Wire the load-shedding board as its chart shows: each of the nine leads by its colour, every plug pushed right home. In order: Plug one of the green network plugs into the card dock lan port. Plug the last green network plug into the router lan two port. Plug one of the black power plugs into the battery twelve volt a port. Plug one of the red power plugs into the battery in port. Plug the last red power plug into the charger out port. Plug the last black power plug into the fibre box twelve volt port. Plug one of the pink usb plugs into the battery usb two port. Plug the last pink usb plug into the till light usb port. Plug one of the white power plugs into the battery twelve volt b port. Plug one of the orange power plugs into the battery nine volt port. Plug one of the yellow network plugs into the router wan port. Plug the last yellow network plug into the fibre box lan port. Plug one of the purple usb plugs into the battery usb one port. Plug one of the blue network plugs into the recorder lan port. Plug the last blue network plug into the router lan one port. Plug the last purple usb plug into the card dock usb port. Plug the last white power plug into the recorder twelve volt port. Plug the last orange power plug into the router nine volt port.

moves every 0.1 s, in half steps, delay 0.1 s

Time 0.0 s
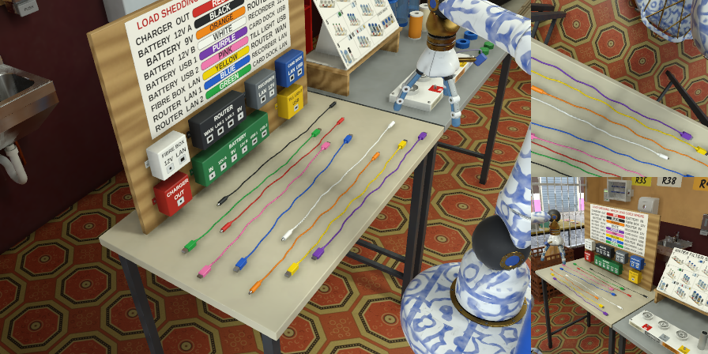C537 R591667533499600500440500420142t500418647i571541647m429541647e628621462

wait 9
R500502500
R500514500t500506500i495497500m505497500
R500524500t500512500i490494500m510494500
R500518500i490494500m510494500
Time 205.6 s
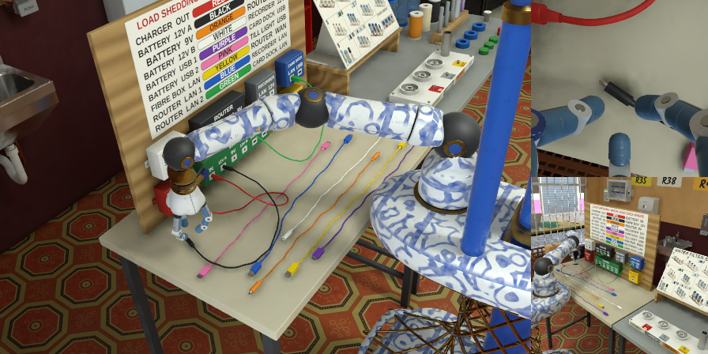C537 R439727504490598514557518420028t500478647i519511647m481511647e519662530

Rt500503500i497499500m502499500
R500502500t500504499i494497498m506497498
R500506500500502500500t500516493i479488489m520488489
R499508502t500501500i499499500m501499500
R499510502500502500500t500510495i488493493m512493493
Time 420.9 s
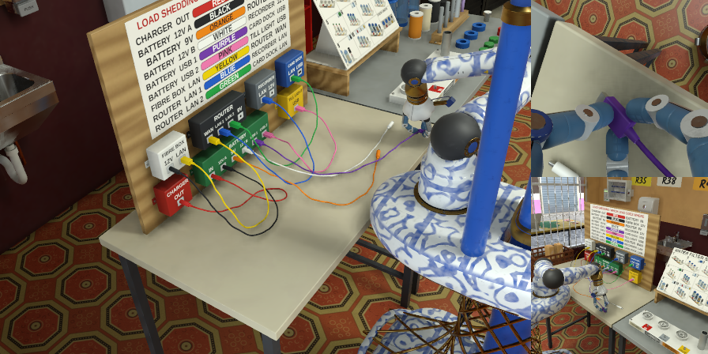C537 R607734610523593529442537427013t500486644i514506646m486506645e667660564

R486470499500490500500i478493487m522493487
R474450498500480500500t500507496i477493486m523493486e494478498
R464430498503470500500i476492485m524493485e491470496
R453424502504464498500t500506497i475492484m526492484e489470501
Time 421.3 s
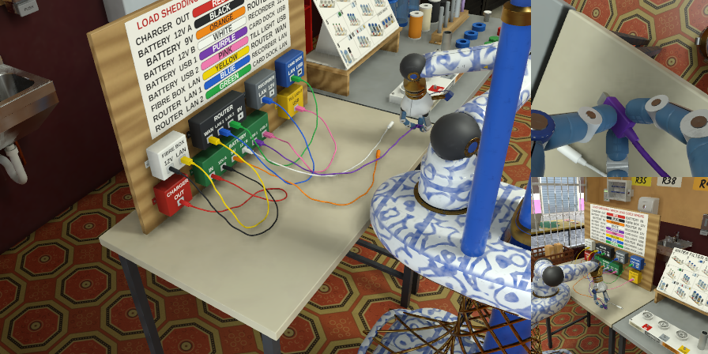C537 R603728610521593531448537423011t500489642i514506645m487506645e666657563

R446426504504460498500t500507497i474492484e485472506
R439432511507454498500i474492483m527492483e481476511
R433438515512452497500i473492483e481482515
R429446516514450498500t500506497
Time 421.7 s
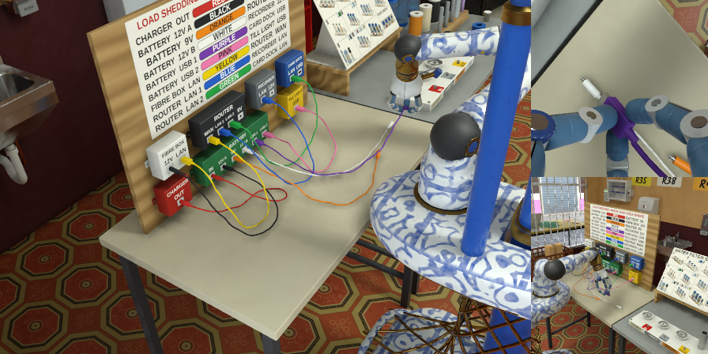C537 R592712611512591539474541412010t500489642i514506645m487506645e663650565

R430452519516450499500m528492482
R433460522519452502500t500505497i472492482
R433468525519452505500e495520516
R433474529520452507500m528493482e499530517
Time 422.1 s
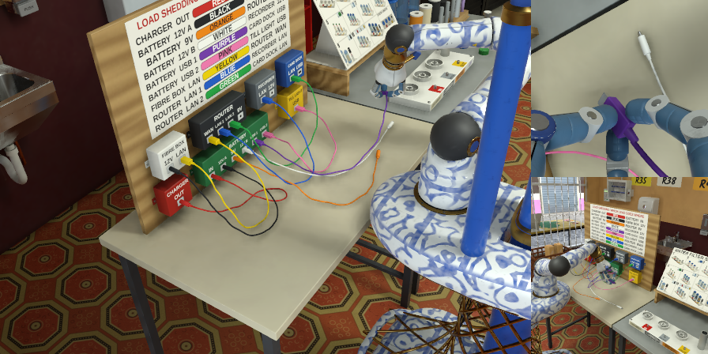C537 R576701616496586551508551414010t500489642i514506645m487506645e659648568

R434480533521452509500t500504498e503536515
R435486536521452509500i472493482e501544518
R432492539521454511500e496550522
R426498544519458515500m528494482e492552527
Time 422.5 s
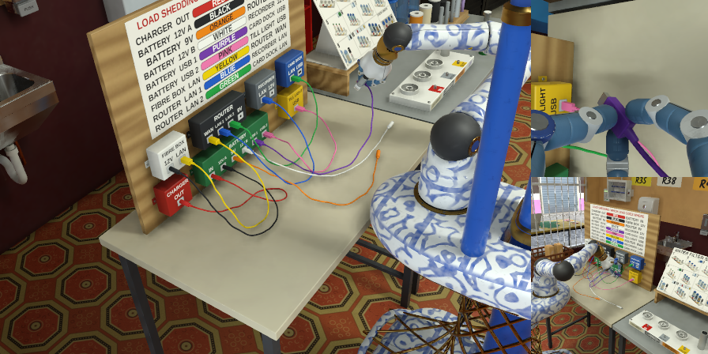C537 R560696623472578557535563430011t500489642i513506645m487506645e658655573

R424502547516462515500t500503499m528494483e480550533
R425506548513466513500i472493483e472550537
R429508546511472511500e468546536
R440508539510478510500t500503499e470538530
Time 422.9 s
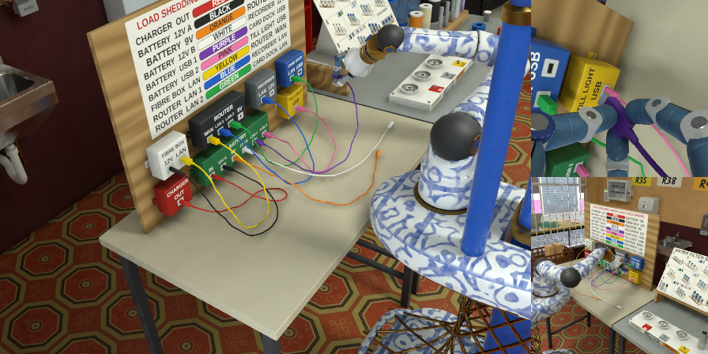C537 R543696632449568553547573450011t500489643i513506645m487506645e653665580

R452510534508484509500i472494482m529495482
R461508528507488508500t500502499
R467506523504492505500
R478504516502494504500i472494483m528495483
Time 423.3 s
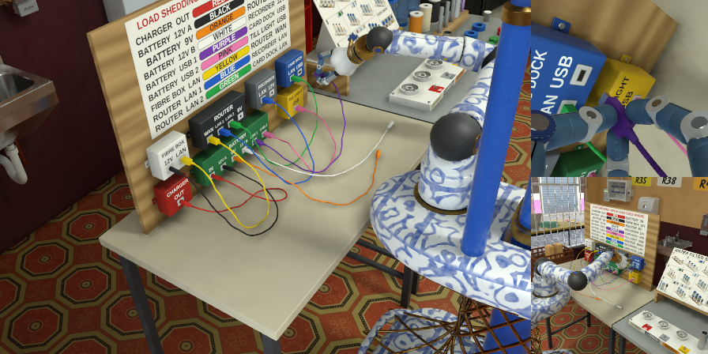C537 R531697640439562549549579462011t500489643i513507645m487506645e646671586

R487504510502496504500t500501500
hold
hold
R500500500m529496483
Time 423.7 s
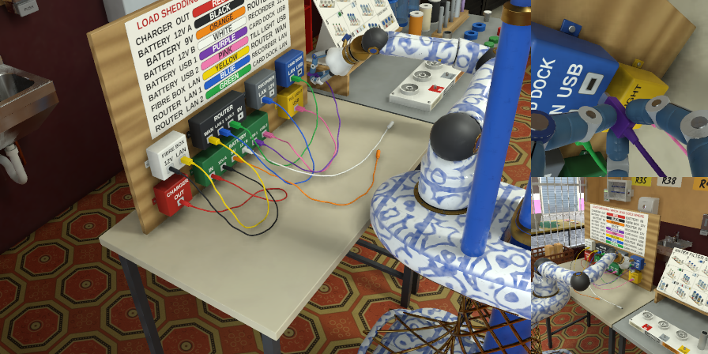C537 R527698642436560548548580464011t500489643i513507645m487506645e644672587

Rt500501500
Ri472495482
R492500504
R484502508501500498500
R481504508
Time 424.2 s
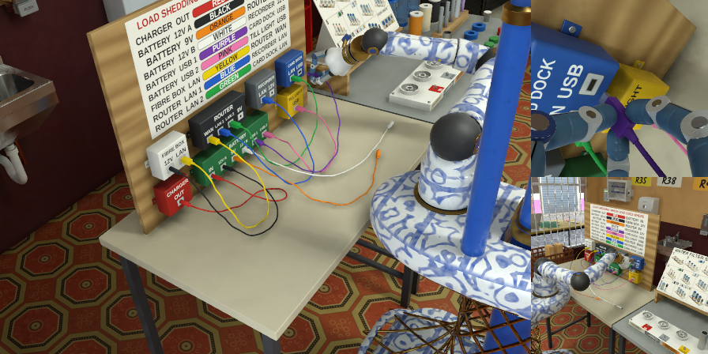C537 R526698642436560548548580464011t500489643i513507645m487506645e644672588

R482502507503500500500e486506509
R487500507503500500500e487504507
R488500509e487504507
R491498506m529495482
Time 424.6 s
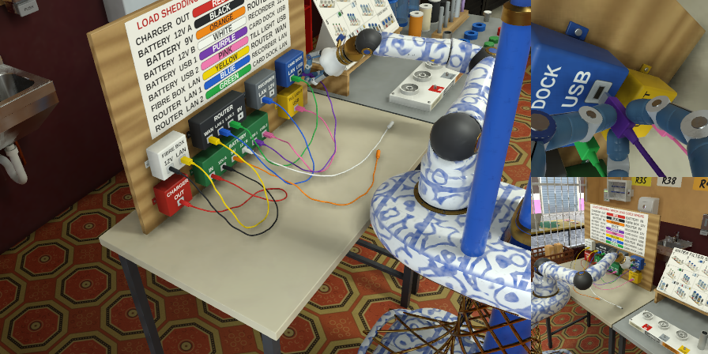C537 R523699644436560549549580465011t500489643i513507645m487506645e640672590

R494498505t500500501
Rt500499500
hold
hold
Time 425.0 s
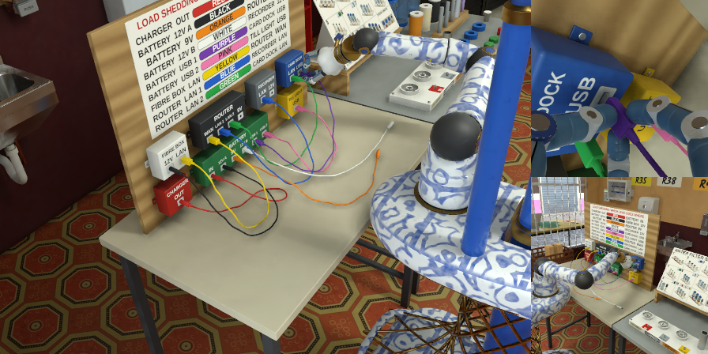C537 R521698645436560549549580465011t500489643i513507645m487506645e639673591

hold
R496500502
R494500505
R494498505502500501500
R493496502504500505500
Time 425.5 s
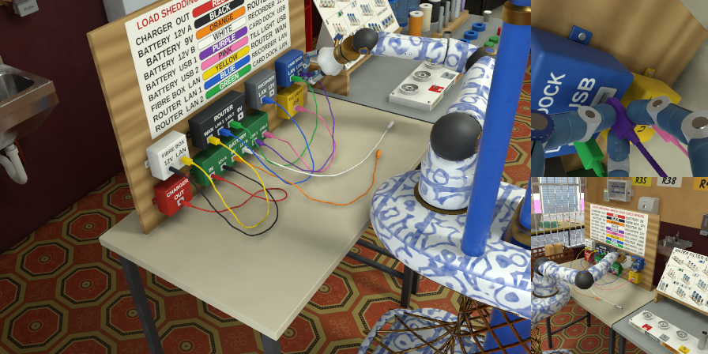C537 R521698646436560549549580465012t500488643i513507645m487507645e638673591

R495498504507500510500
R494498505510500513500t500511494i477486485m524486484
R494498505511500516500
R495498504512500517500
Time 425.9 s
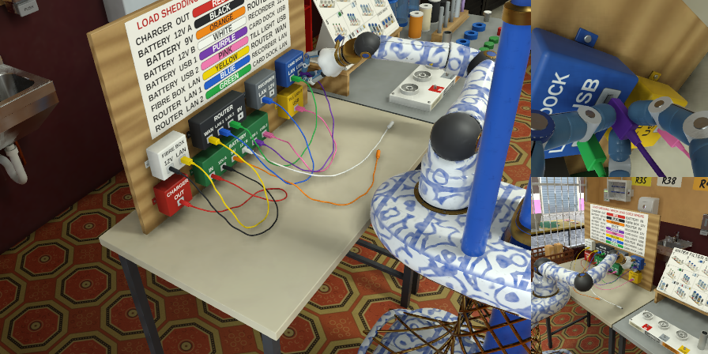C537 R521698646433554551544584469011t500490642i514508645m487507645e640676590

R495500504512500517500i476489486
R492502507509500514500t500506497
R491502508506500509500
R490502507
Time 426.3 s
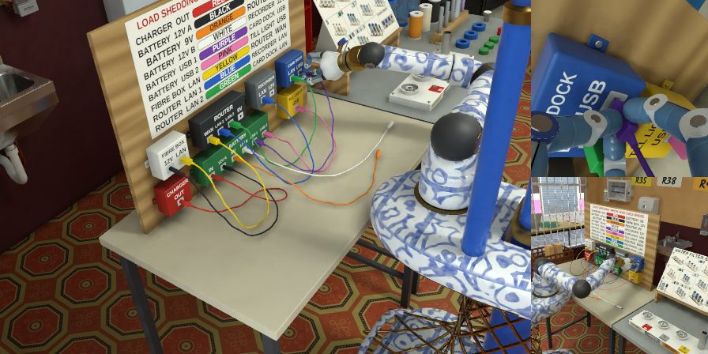C537 R520698646428542555534591475006t500494640i514504644m487503645e643684588

R490502507i476490485
hold
hold
hold
R491502508
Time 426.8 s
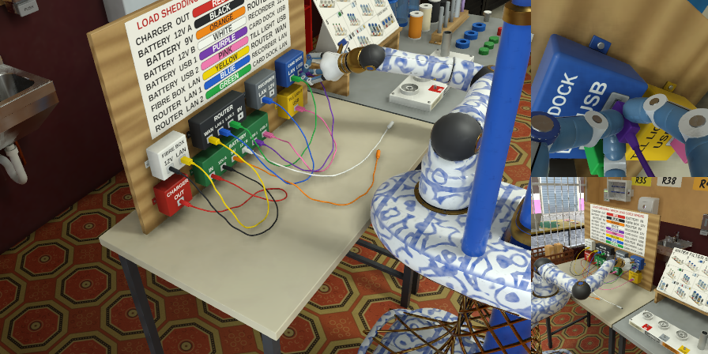C537 R520698646427541555533591476006t500495640i513504645m487503645e643686588

R490502510
R489502511
R486502512
R483502512
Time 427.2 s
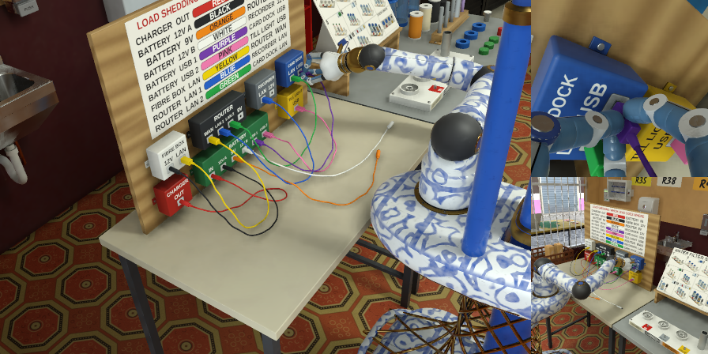C537 R520698647427541555533591476006t500495639i513504644m487503644e642685588

hold
R491502508
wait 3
R498502503500500500500
hold
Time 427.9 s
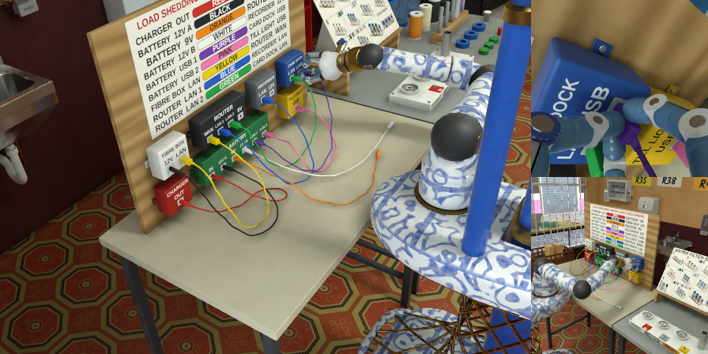C537 R519697647427541555533591476005t500496639i513504644m487503644e642685589

hold
hold
R499500502
hold
hold
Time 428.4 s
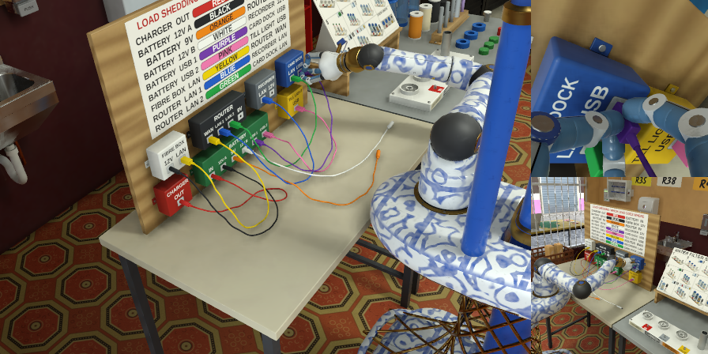C537 R519698647427541555533591476006t500495640i513504644m487502644e642685589

hold
R500500500
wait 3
R499500502i476490485m524490485
R495500504t500501500i481493490m519493490
R491502508t500493504i493500497m507500497
R491502508t500487506i502505501m497505501
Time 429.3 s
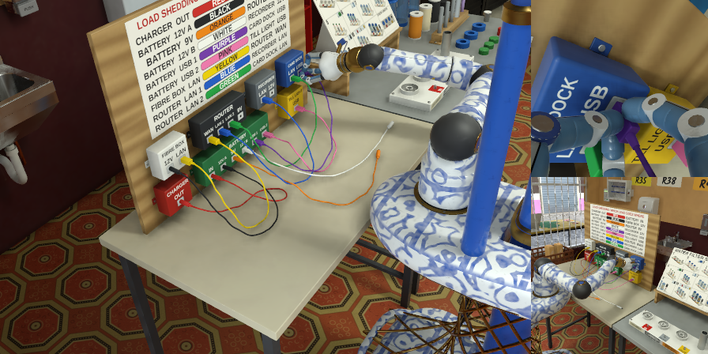C537 R519698647427541555533591476006t500495640i514503645m487502645e642685589

Rt500486507i504506502m495507502
Rt500490504i504507502m496507502
Ri503506502m496508502
R495502504t500491504i501502501m497508502
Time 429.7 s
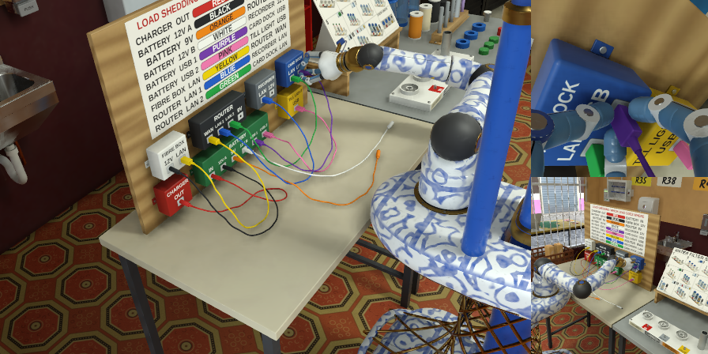C537 R519697648426540554533591477017t500486644i516509646m484506645e642685589

R498500503t500490504m497507502
R499500502t500489504
R500500500t500488505i500499500
R500498500t500487505
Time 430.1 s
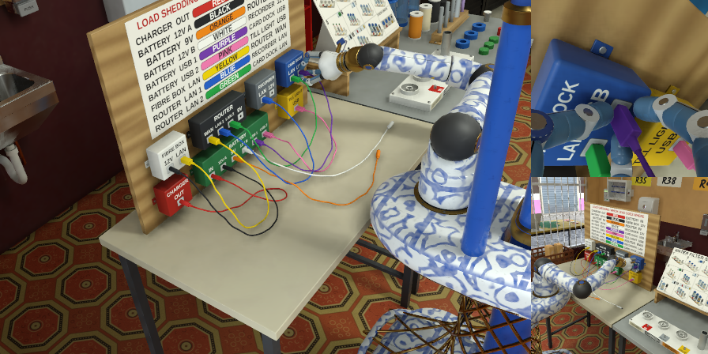C537 R519697647427541555533591476022t500486644i518511647m483513647e642685589

R500498500t500487504m499500500
R503496500t500487504
R504494498t500488504m500499500
R508490496m500498499
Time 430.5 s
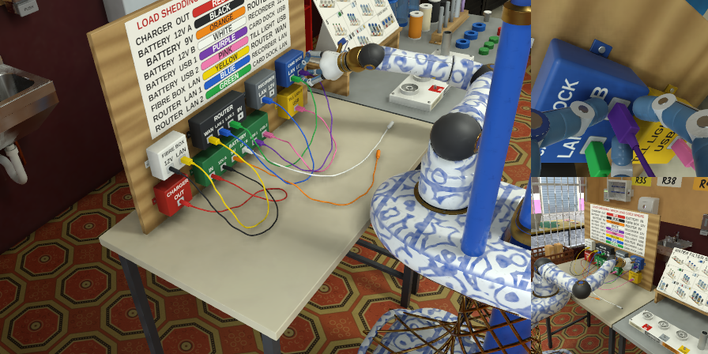C537 R520697647427540555533591476026t500480646i518510647m482513647e643684588

R512486494m501497499
R523482490498504499500t500496501
R536478482498506496500t500504499
R548480477492514491500t500508498m502499500e528470483
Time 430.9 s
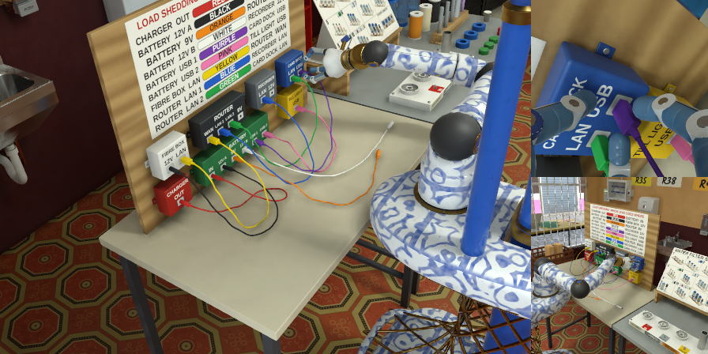C537 R523694646428541555533591476032t500471650i518510647m481511647e646682587

R558486474485522486500t500508498e523456483
R562492475481530483500t500505498e513444487
R564498476477534480500e506438489
R563504477477538480500t500501499e500442493
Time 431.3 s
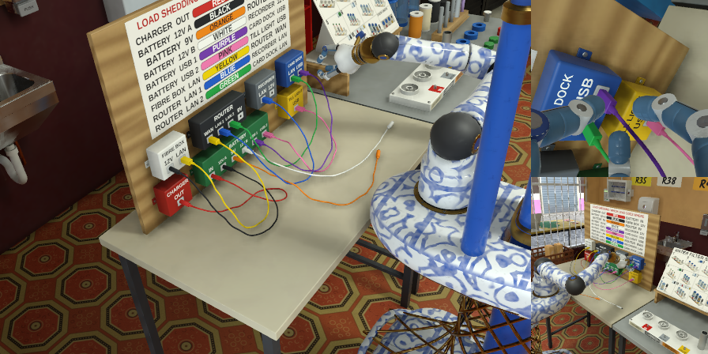C537 R536691641441552562536585462025t500479647i518510647m483510647e651674583

R560512481476538482500e494446495
R555518484477538485500e488454499
R553524487475540486500
R549528489474542488500
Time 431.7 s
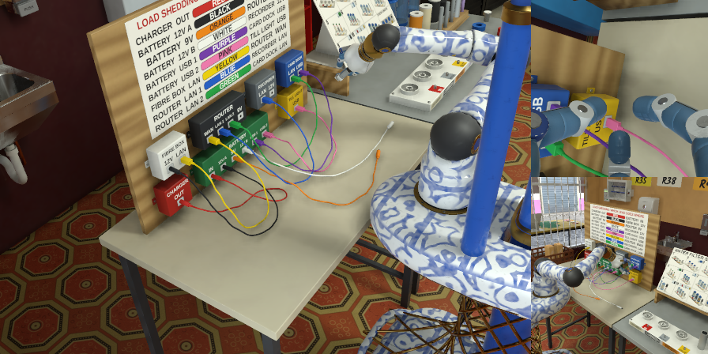C537 R550694636466568565531573439024t500480646i518510647m483510647e651663581

R547532491474542491500
R544532491475540493500
R543532493474540495500e483492509
R542534492472540497500e487502510
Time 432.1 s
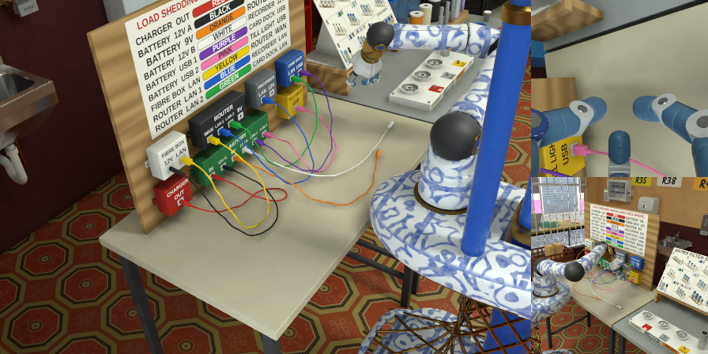C537 R561701634489581558513559420024t500480646i518510647m483510647e648657582

R540536493471538498500e491506508
R542540494473538499500e495510506
R541542496473540502500e498516506
R537542498476538505500e502522504
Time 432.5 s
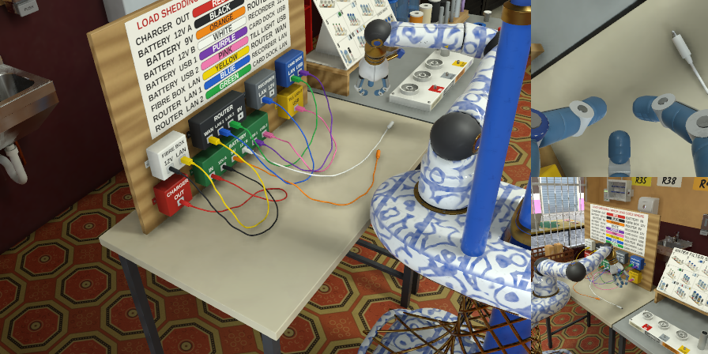C537 R571709632505591541488542410024t500480646i518510647m483510647e646659583

R534544498479534504500e506524502
R528542499482528504500e506526502
R523538500488524503500
R520534500489522504500
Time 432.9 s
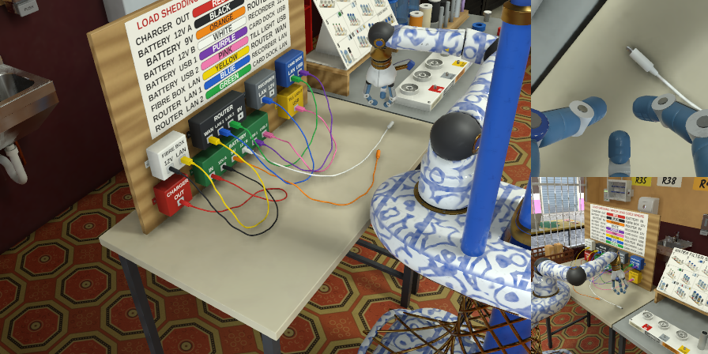C537 R579719631510596524463526411024t500480646i518510647m483510647e648664584

R517532501492520504500
R512524501495514504500
R509516502496508502500
R506508499497504500500
